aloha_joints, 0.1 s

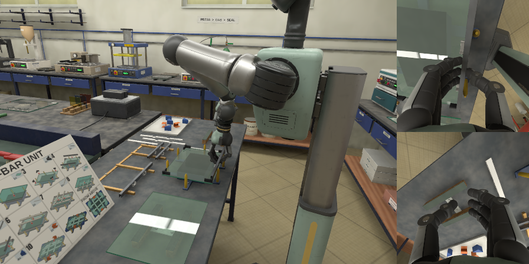R joints 109 71 -122 122 -76 -2 65, 406 -375 987, -1 0 -100, 29 96 -1, 20, tips 0 -20 145, 23 18 146, 0 18 146, -23 18 147. L joints 105 -11 -120 121 -57 -8 -131, 301 -54 939, 9 -2 -100, -98 -21 -8, 4, tips 0 13 144, 23 -8 146, 0 -9 146, -23 -10 146. Torso joints 828. Base. Camera -39 895 1456, 40 -84 -36, -90 -44 3
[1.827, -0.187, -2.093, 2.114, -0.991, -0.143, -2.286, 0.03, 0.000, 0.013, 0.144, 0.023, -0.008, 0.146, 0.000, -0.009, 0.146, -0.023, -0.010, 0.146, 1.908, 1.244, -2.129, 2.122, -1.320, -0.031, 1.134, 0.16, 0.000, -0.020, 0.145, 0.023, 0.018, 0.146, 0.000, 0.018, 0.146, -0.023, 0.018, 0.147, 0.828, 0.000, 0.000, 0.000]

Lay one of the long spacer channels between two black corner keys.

[1.825, -0.197, -2.096, 2.110, -0.997, -0.141, -2.281, 0.00, 0.000, -0.008, 0.133, 0.023, 0.005, 0.140, 0.000, 0.003, 0.140, -0.023, 0.002, 0.141, 1.908, 1.245, -2.129, 2.122, -1.320, -0.031, 1.133, 0.16, 0.000, -0.020, 0.144, 0.023, 0.018, 0.146, 0.000, 0.018, 0.146, -0.023, 0.018, 0.146, 0.828, 0.000, 0.000, 0.000]
